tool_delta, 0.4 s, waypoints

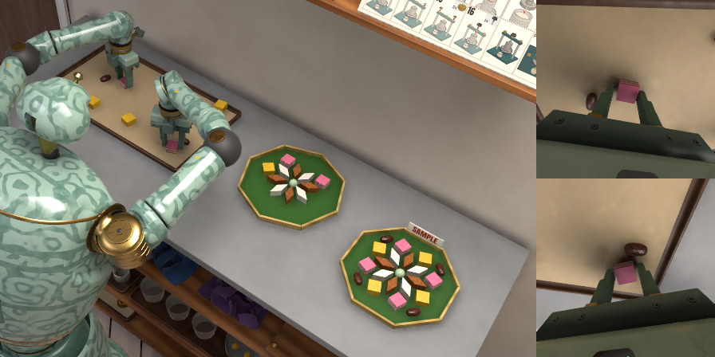R -170 1349 1328, 0 100 -1, 98 0 -19, 40. L -349 1350 1598, -1 100 0, 69 0 -72, 40. Base. Camera 1377, 6 74 67, 100 -8 0

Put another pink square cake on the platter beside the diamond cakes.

R499500501500500500497 L500500502500500500497 B500500500
